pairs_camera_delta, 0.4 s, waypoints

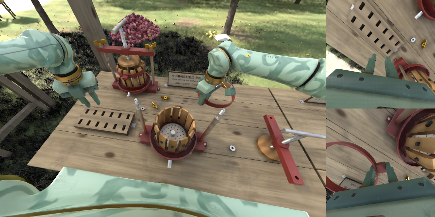R 187 -36 519, -1 60 80, -80 48 -37, 29. L -282 -24 445, 0 58 81, 93 -30 21, 26. Base. Head 9 54. Camera 1368, 0 -59 -81

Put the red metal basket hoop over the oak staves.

R: position x=-62 y=+36 z=-100 rotation rx=-0.2 ry=-15.1 rz=-21.2 grip=-29 | L: position x=+0 y=+0 z=+0 rotation rx=+0.1 ry=+0.0 rz=+0.0 grip=-1 | head pan=-0.1 tilt=+0.0
